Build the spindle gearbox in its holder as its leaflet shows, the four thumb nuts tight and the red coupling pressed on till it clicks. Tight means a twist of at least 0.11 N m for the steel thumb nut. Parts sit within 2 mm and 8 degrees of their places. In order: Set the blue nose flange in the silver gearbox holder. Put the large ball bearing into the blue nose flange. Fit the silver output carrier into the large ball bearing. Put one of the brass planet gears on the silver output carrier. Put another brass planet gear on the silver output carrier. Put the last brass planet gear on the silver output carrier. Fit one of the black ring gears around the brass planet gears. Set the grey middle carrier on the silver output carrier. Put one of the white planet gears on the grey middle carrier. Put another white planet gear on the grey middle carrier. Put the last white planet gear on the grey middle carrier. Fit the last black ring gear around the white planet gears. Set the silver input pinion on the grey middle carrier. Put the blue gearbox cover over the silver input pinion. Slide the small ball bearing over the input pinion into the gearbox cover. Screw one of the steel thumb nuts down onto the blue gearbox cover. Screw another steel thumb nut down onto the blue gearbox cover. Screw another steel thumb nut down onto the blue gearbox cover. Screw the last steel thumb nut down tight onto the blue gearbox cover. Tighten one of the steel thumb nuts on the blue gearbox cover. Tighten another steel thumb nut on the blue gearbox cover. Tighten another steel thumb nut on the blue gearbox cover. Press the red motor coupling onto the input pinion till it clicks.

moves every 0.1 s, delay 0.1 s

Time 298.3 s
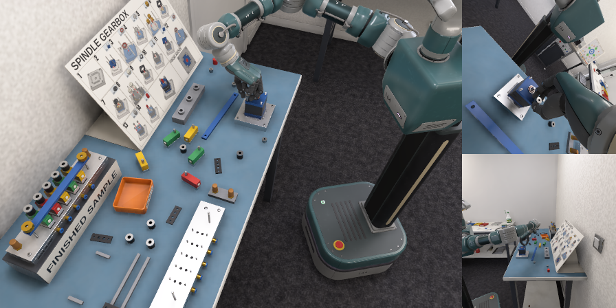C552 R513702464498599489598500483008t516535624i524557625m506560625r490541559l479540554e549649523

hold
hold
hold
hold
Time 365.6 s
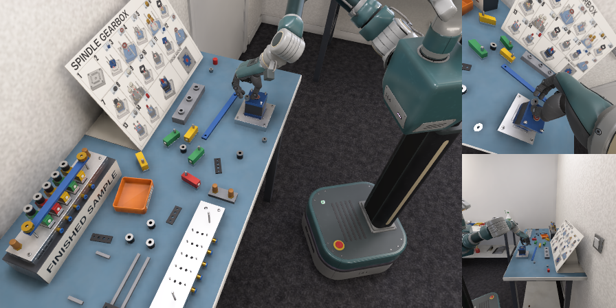C552 R513700464500600500403500526019t516530625i524564626m506564625r490540566l479539560e561633533

R501503499498444501500t499505500i500495500m500495500
R501503499498450501500i500496500
R499502500498458501500t500505500i500495500m500495500e514518521
R500501500498474500500t500502499i500499499m500499499
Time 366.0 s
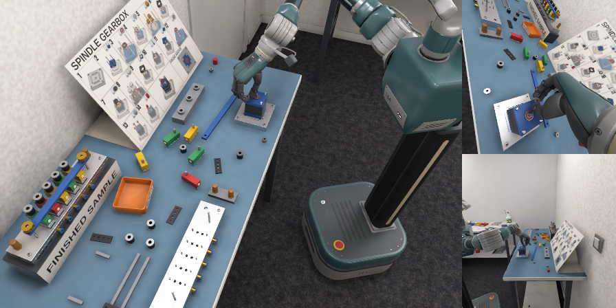C552 R513702464500600501411500454010t515534625i524560625m506559625r490540566l479539560e570643549

R500500499499489500500t501506498i499497499m500499499r500500498l500500498
Rt500511496i499495498m500498498r500500497
Rt500507497i499497499m500499499l501500497
Rt500508497r500500497
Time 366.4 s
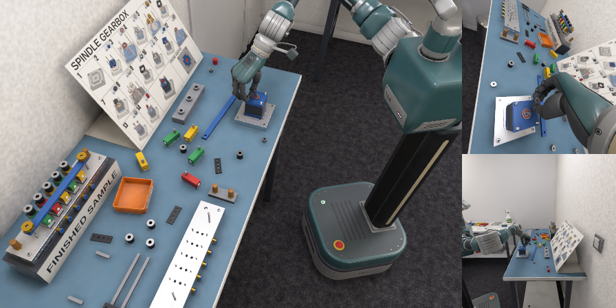C552 R513702465500600500420500440008t515535624i524558625m506558624r490540564l479539558e572645552

R501500499500512500500t500509497i499497499m500498499r500500497l501501497e497504498
R501500500501530499500t500510497i499496499r500500497e491505494
R501501500501544499500r500500497l500500498
R500501499501552499500r500500497l500500498
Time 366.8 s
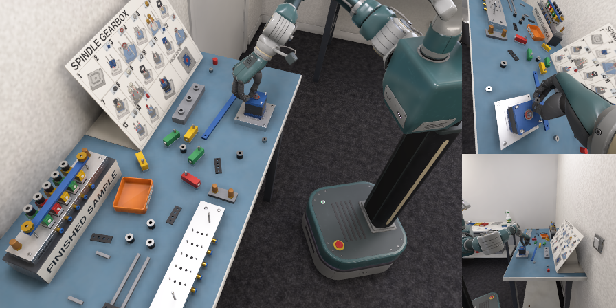C552 R513702465501600500408501462008t514536623i523559625m506558624r491540560l479540555e571646551

R500500500502557500500l500500498
R499500500502560500500r499501498l500501498e471478452
R499500500502561500500
R499500501502561500500
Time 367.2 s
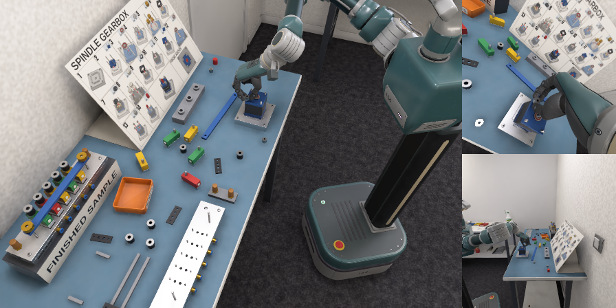C552 R513702464500600499407501537008t514536624i523558625m506558624r490541558l479540552e561639537

R500500501502560499500r500501499l500501499e478491449
R500500501502560499500e485485450
R500500501502560499500e491483452
R500499501502561499500t503510497m500498500r500502499e493488457
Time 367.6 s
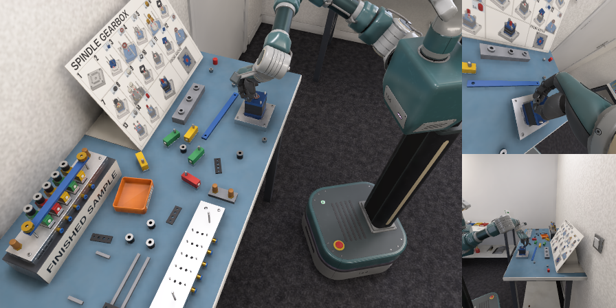C552 R512702464499600499464501593008t513535624i523557625m506558624r490542557l478541551e552634517

R500499501501561499500
R499499501501561500500e491509479
R499500501500560500500
R500499501500560500500t505510497
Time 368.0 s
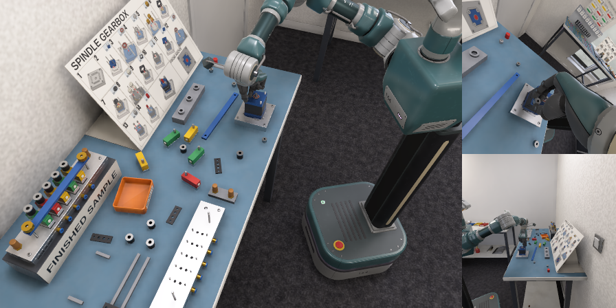C552 R512702464499600500544500590008t513535624i523557625m506558625r490543556l478541551e549633504

R500499501500560499500
R500499501500561499500
R500499500500561500500
R500499501500560500500m499495498
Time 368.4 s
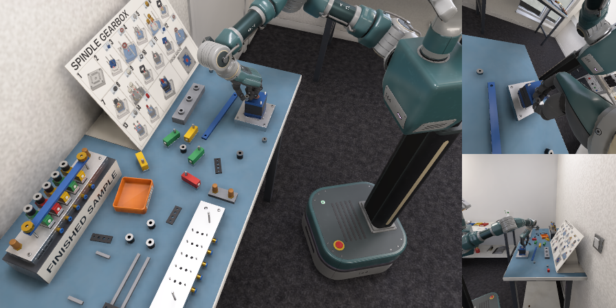C552 R512702464500600501596500529008t514536623i523558625m506560625r490543556l478541551e547638505

R500499501499560500500
R500499501499561500500
R501499500499561500500t502506499i499494498e520504551
R501499500500561500500
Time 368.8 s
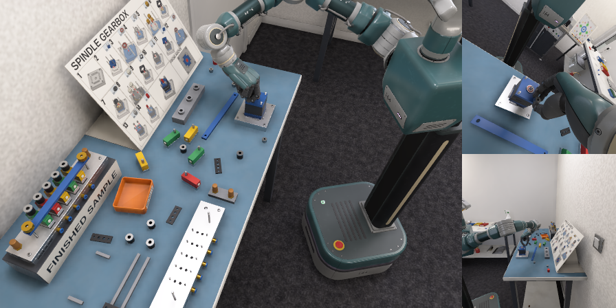C552 R512703465500600501587501450007t515538623i523559625m505560625r490543556l478541551e551639519

R501499500499560500500e529503551
R501499499499560500500e533503548
R500499499499560501500
R500499499500559501500
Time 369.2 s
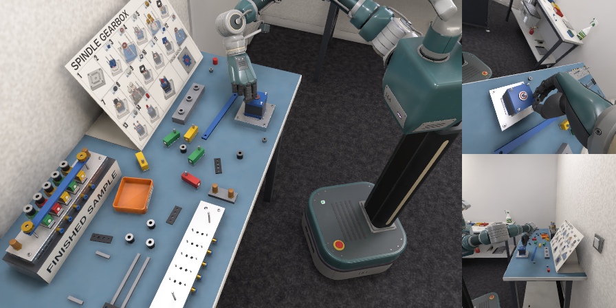C552 R513703465501600501523501403007t516537624i523559625m505559625r490543556l478541551e562640539

R501499498500554501500t500506498i499495498m500497499
R501499498499535500500t500502499i500498499m500499499
R500499498499512500500t499500500i500501500m500501500e506498505
R499499499499486500500t500499500i500502500m500502500
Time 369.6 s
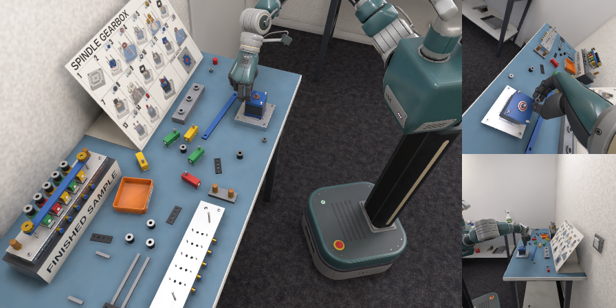C552 R513702465501600500463501407008t516535624i524559625m505558625r490543556l478541551e573631545

R499498500500466501500i500503500m500503500
R500496500499453501500i500501500m500501500
R501495499499445501500t500498499i500502500m500503500
R501495499499441500500t500497500i499503500
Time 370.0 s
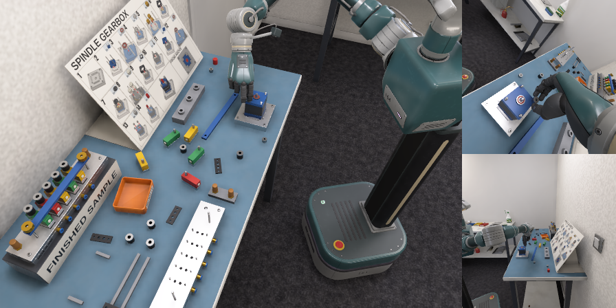C552 R512702465500600501509501400012t516534624i524562625m505561625r490543556l478541551e567640545

R501496499499439500500i499503500
R501497498499439500500m500501500
R501498498500439500500t500499500i500499500r500499501l500500501e471504449
R501499498500439500500t500498500m500501500r500498504l500499503
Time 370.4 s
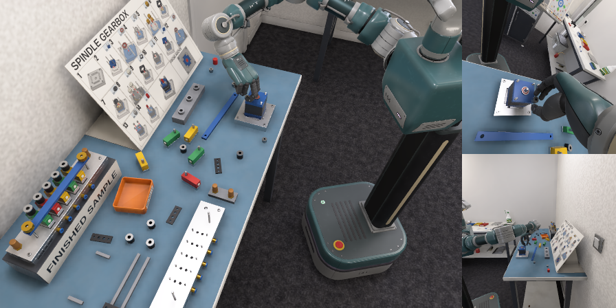C552 R512701465499600500579500439018t516532624i523566625m505563625r490543556l478541551e554645530

R501499499500440500500m501501501r500499503
R502499499500440500500t500498500r500499506l501498505e487496459
R502499499500440500500l500500503e494486463
R502499499501439500500r500499505l500500503e499479468
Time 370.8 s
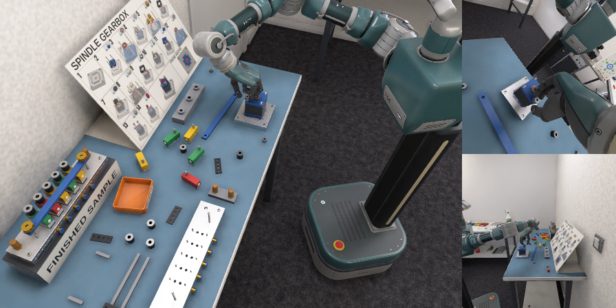C552 R512701464499600499599501516020t515529624i523564625m506565626r490541562l479540556e547645513

R502500499501439500500r500500502l500500502e504474475
R502500500500440500500r500500502l501499502e507474485
R503499500500440500500
R503499500500441500500
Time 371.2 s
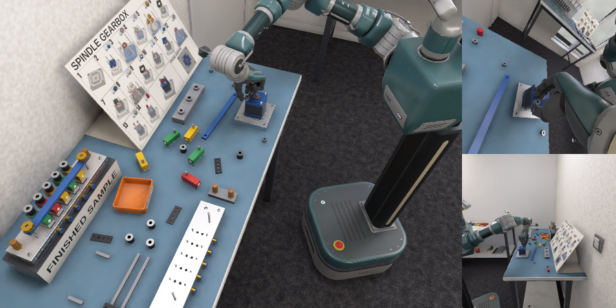C552 R512701464500600499555501583020t515529624i523564625m506564626r490541565l479539558e548635504

R503500499500441500500l500500501e510487516
R502500499500441500500
R502500499500440500500
R502500499499440500500
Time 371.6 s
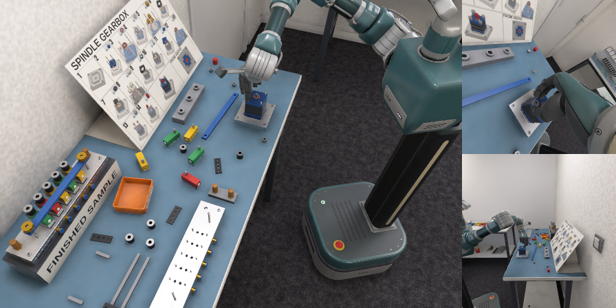C552 R512701464500600500476500597020t515529624i523564625m506564626r490541566l479539559e552630509

R503500500499441500500
R503499499499441501500
R502499499499441501500
R502501499498440500500t500501500m500499500
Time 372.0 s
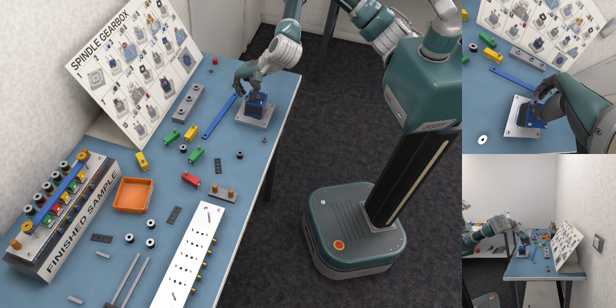C552 R513700464500600500413500549020t515529624i523564625m506564626r490541566l479539559e559631527

R502502499498440500500t500505499i500497499m500497499r500500499l500500499e527527551
R501503499498444501500t500504500i500495500m500495500r500499501l501500500
R501503499498449501500m500495500
R500503499498455500500t500502501i500497500m500495500r500500501l500500501e515520523
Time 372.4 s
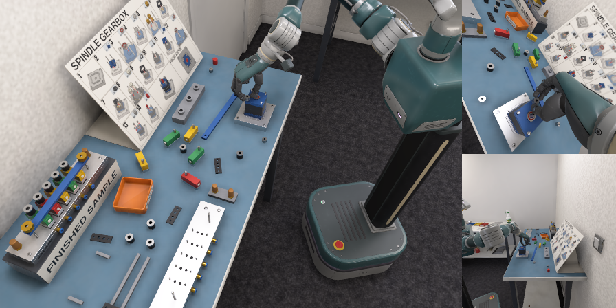C552 R513701464500600501404500472013t515533624i523561625m506560625r490540566l479539559e568640546

R500501499498470500500t499503501i500501500m500499500
Rt499504500i500501500
Ri500498499m500498499r500500499l500500499
R500500499500500500500t501506497i500495499m500495498r500500497l500500498
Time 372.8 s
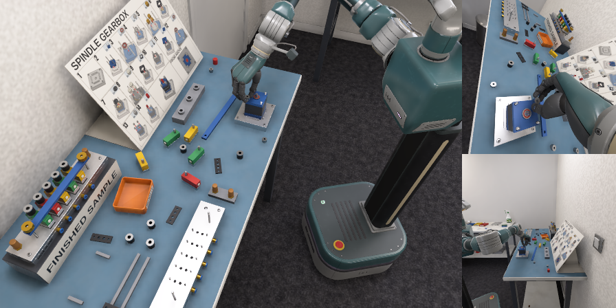C552 R513702465500600500420500441011t515534625i523561625m506559625r490540566l479539560e572645552

Rt501508497i500495499l501500497
Rm500495498r500500497
Rr500500497l501501497
R502500499500508500500m499497499e498503499
R502500499501525500500r500500497l500500498e492505495
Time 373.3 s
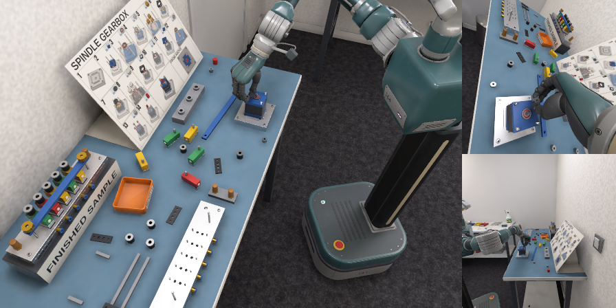C552 R512702465500600500420500440008t516534624i524558625m507556625r490540562l479539556e572645552

R502500499501541499500r500500497l500500498
R501501499501551499500t501508498i499496499m500496499l500500498
R500500500502557500500t502509497i499495499m500495498r499501497l500501498
R500500500502560500500t502511497l500501498
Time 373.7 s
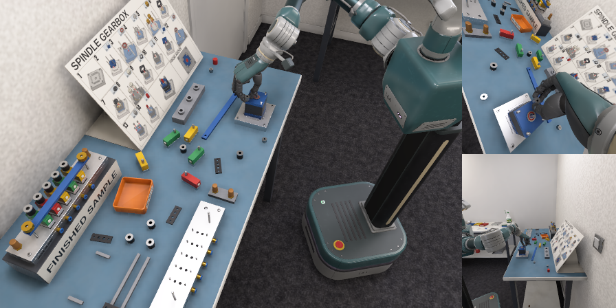C552 R513702464501600499401501484007t515535624i524558625m506556625r491540559l479540553e567644547

R500500500502560500500e471483449
R500500500502560500500r500501499l500501499
R499500500502560499500t502512496e477490448
R499500500502561499500e484485449
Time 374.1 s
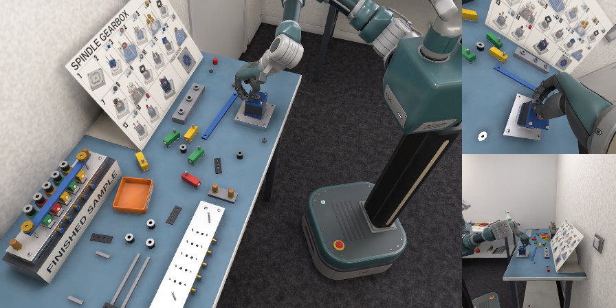C552 R513702464500600499420501560007t515534624i524557625m506555625r490541557l478541551e556637528

R499500501502561499500m500497499r500502499e489484451
R500499500502561500500e493486456
R499499500501560500500e493497466
R499499501501560500500
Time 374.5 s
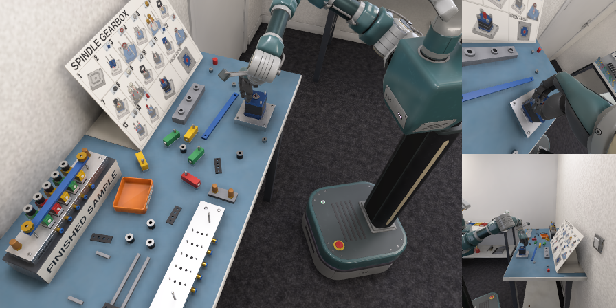C552 R513702464500600499490501600007t514534624i524556625m506556625r490543556l478542551e551632509

R499499501500560499500
R499499500500560499500
R499499500500561500500t505512497m500495498e495512502
R500499501501561500500
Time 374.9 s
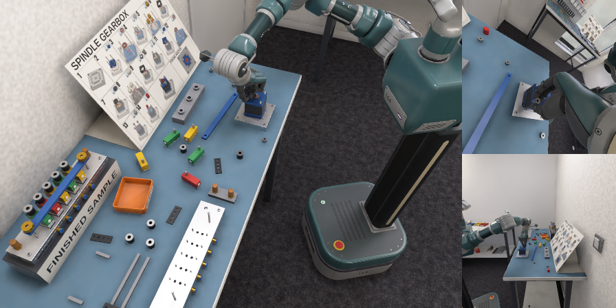C552 R512703464500600500566500575007t514535624i524557625m506557625r490543556l478542551e548636503

R500499501500560500500t504510497i498495498m500494497
R500499501500560499500
R500499501500561500500
R500499501500561500500
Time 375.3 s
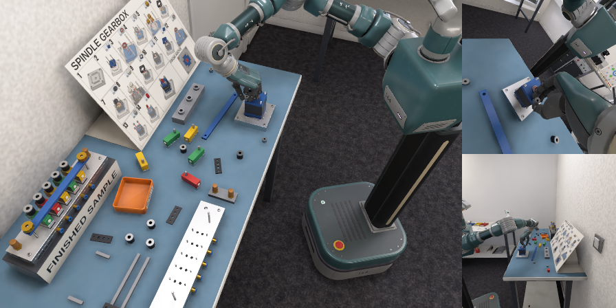C552 R512703464500600501600500503007t515536624i523558625m506557625r490543556l478542551e548639510

R500498501499560500500e519506551
R500498501499560500500e523508554
R501499501500561500500
R501498500500561500500e532502549
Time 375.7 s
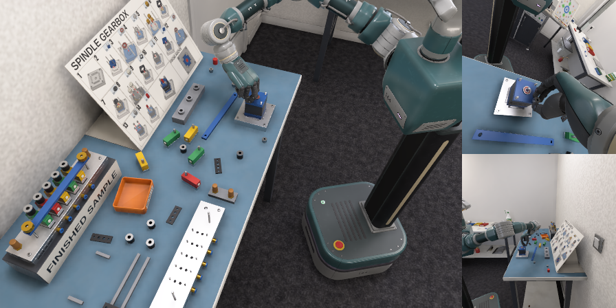C552 R512703464501600501571500429007t516537624i523559626m506557625r490543556l478542551e555641528

R501499500500560501500t502508497i499492497
R501499500499558501500
R502499499500556501500t501508497m500495498
R501499499499540500500t500504499i499497499m500498499
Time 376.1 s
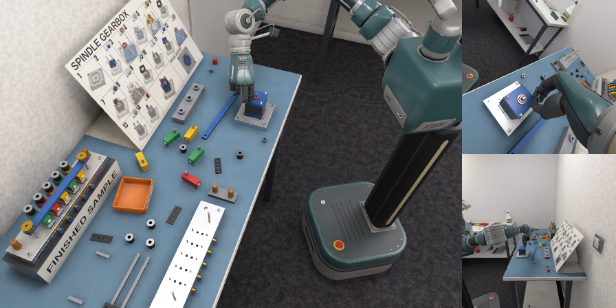C552 R512703465501600501497501400006t517536624i524559625m506556625r490543556l478542551e567638544

R501498499t500501500i500501500m500501500
R500498499499491501500t501500500i500502500m500501500e495516505
R500497500500469501500t501499500i500503500m500502500
R499497500500455501500t501501500i500501501m500501500
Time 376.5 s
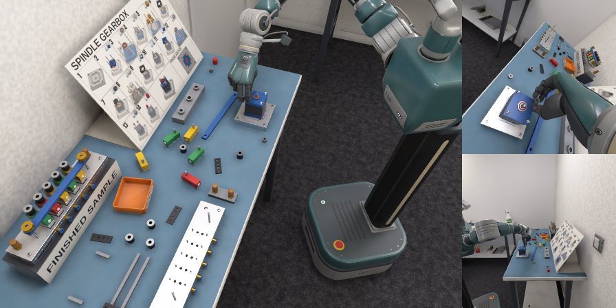C552 R513702465500600500468500405010t516534624i524560625m506558625r490543556l478542551e572634546

R500495499500447501500t500499500i499502501m500502500
R501495498499442501500t499496500i499504500m500506500r500498502l500499502
R501496499499440500500t499495500i499504499r500499504l501498503
R500497499499440500500i500502499r500497504l501498505e467507453
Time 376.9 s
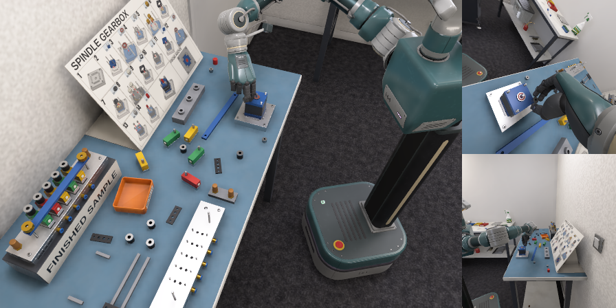C552 R512701465500600501535501406015t516533624i523564626m506561625r490543556l478541552e561643540

R500498499500440500500t499498500i500499500r500499505l500499503
R501499499500440501500r500500504
R501500499501440501500r500500504l500500502
R501500499501440501500r500500502e487496458
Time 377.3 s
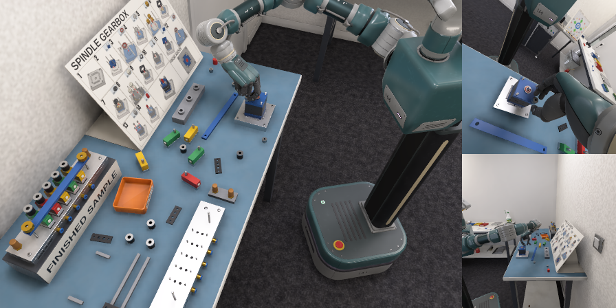C552 R512701464500600499593500462021t515529624i523565626m506565625r490541562l478539556e550646522

R501500499501441501500r500500502e493486461
R502500500501441501500r500500502l500500502e499478468
R502499500501440501500e504473474
R501499500501440502500e507473483
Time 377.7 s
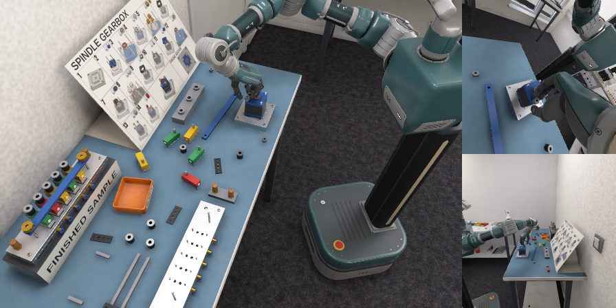C552 R512701464501600499591500541021t515529624i523565626m506565625r490541565l478539558e547642508

R501500500500440501500l501500501
R502500500500440501500e509483505
R502500500500440501500
R502499500500441501500
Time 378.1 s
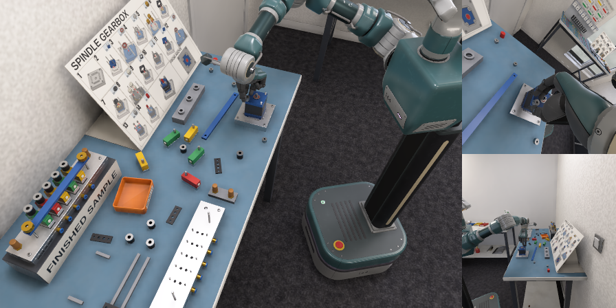C552 R512701464500600499531501595021t515529624i523565626m506565625r490541566l479539560e550633505

R502500500500441500500e513491529
R502500500500441500500
R503500499499440500500
R503500499499441500500
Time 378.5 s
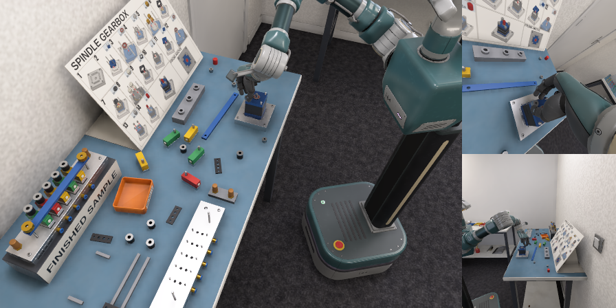C552 R512701464500600500451500587021t515529624i523565626m506565625r490541566l479539560e555629516

R502500499499441500500
R502500499498441501500i500498500m500499500
R502501499498440501500t500505499i500496499m500497499r500500499l500500499
R502503499498442500500t500503500i500495500m500496500r500499500l500499500
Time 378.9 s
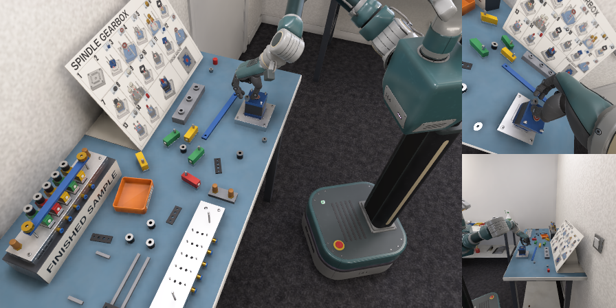C552 R513701464501600500403501524020t515529624i523564626m506564625r490541566l479539560e563634536

R501503499498447500500t500504500i500495500m500495500e522524535
R500503499498453500500i501500500m500496501
R500501499498467501500t500503500i500501499m500496500l500501500
Rt500503501m500499500r500501500
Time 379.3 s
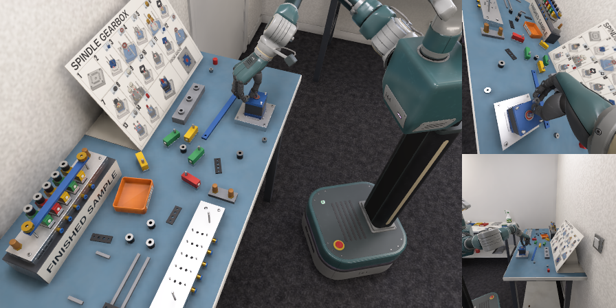C552 R513702465500600501412501452011t515533624i524560626m506559626r490540566l479538560e571643550

R500499499499496500500t500501500i500498500m500499499
Rt500505498i500495499m500497498r500501498l500500499
R501500499t500506497r500500497l501500497
Rt500505498i499498499m500498499
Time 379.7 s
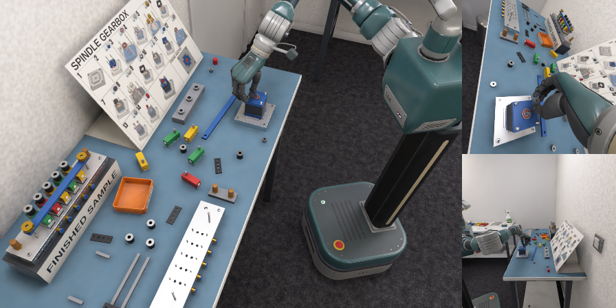C552 R512702465500600500420500440010t515533625i524559625m506558625r490541566l479539559e572645552

Rt500506499i499498500r500500497l501500497
R501500499500506500500t500507498m500498499r500500497
R502500499501522500500i500497499l500500498e493505496
R502500499501538499500t501508498i500496499m500497500r500500497l500500498
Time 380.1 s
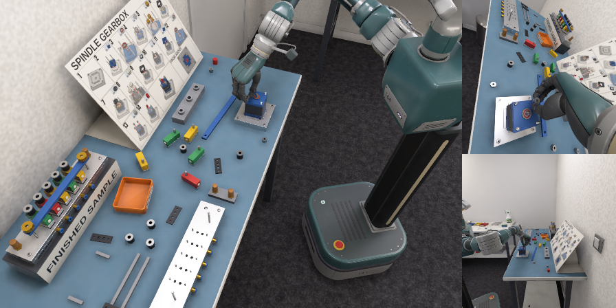C552 R512702465500600500418500442009t515534624i523559625m506557625r491540562l479539556e572645552

R501501499501549499500l500500498
R500500499502556500500t502508498i499495499m500496499r499500497l500501498
R500501500502559500500t502509497m500496498r499501498l500501498
R499501500502560500500t502510497i498495498m500496498e471482449
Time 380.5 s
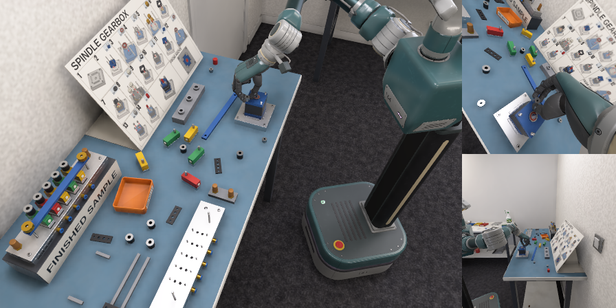C552 R513702464501600499400501499007t514535624i524558625m506557625r490540559l479540553e565642544

R499500500502560500500r500501499l500501499
R499500500502561499500t503511497i499497499r500501499l500501499
R500500500502561499500e482487449
R500500500502561499500e488483451
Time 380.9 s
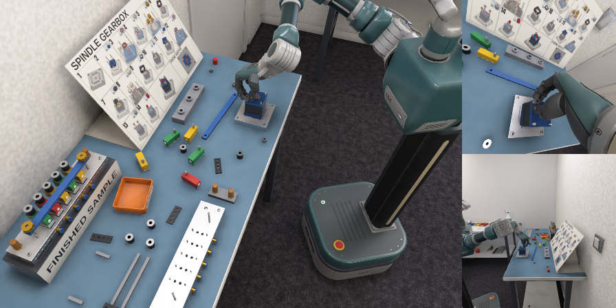C552 R513703464500600499431501573007t514534624i523557625m507556625r490541557l478541552e554637524

R500499500502560500500r500501499e493482454
R499499501501560500500t504512496e493494464
R498499501501561500500
R499499501501561499500
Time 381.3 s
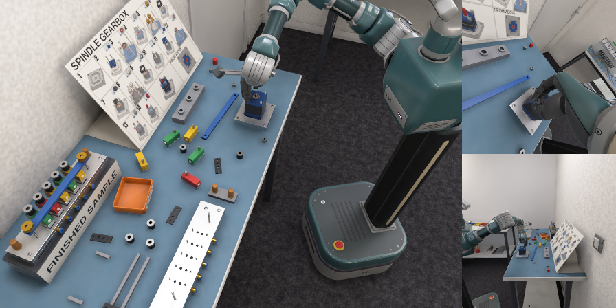C552 R513703464499600499506501600007t514534624i524557625m507556625r490542556l478541551e551631507

R499499500500560499500
R500499500500560500500e495512500
R500499501500560500500
R500499501500560500500
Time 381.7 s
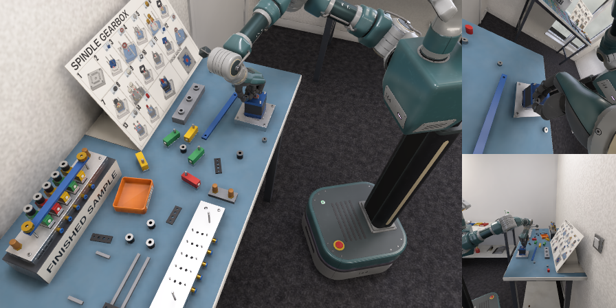C552 R512703464499600500577500563007t514535624i524558625m507557625r490542556l478541551e548637504

R500499501500561499500
R500498501500561499500t504510497i499495498m499495498r500501500
R500498501500561500500
R500498501500560500500e518502548
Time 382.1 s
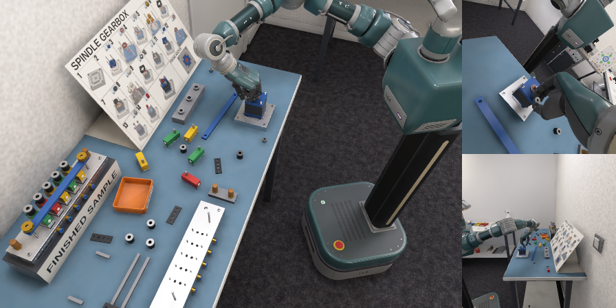C552 R512703464500600501599500487007t515537623i524559625m506558626r490543556l478541551e549639513

R501499501500560500500e523507554
R501499501499561500500t502507498i498492498m500494498
R501499500500561501500e532504551
R501499500500560501500
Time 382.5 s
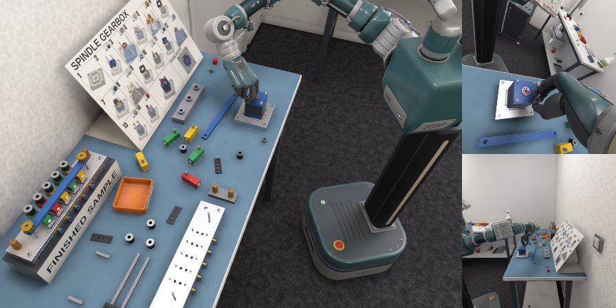C552 R512703465501600501558501418007t516537623i524559626m506558626r490543556l478541551e557640532

R501499499499559500500
R501499499499557500500
R501499499499544500500t500504499i499496499m500498499
Rt500501500i500501500m500501500e512488504
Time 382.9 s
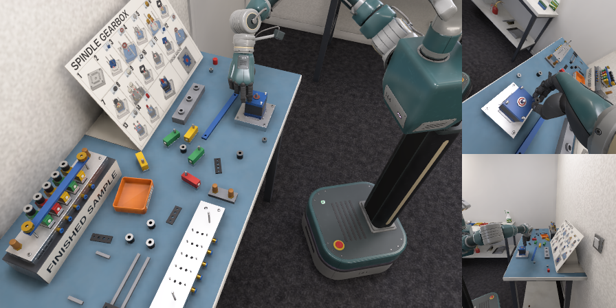C552 R513703465501600501481501402007t517536624i524559626m506557626r490543556l478541551e570636545

R500499499500496501500t500500499m500502500e497513505
R500498499500473501500t500499500i500502500m500502500
R500497500500457501500t500501499i500499500m500499500
R500495499499448501500t500501500i500500499m500501500
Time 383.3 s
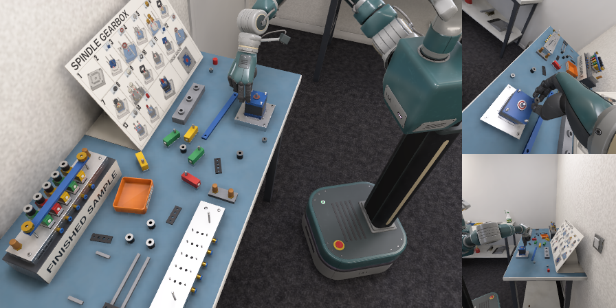C552 R512703465500600501477501403011t516534624i524561626m506559626r490543556l478541551e570637547

R500495499499443500500t500496500i500505499m500506500r500499501l500499501
R500495499499440500500t499494501i499505499m500508500r500500503l500499504
R501497499500440500500m500505499r500498505l500499503e467507454
R501498498500440501500i499500500m500501500r500499503l501499505
